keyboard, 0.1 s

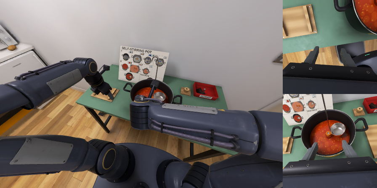R 46 391 289, 20 67 72, 95 6 -32, 70. L -204 440 360, 10 98 14, 84 0 -55, 62. Base. Camera 611, 0 77 64, 100 0 0

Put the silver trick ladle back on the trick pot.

esc
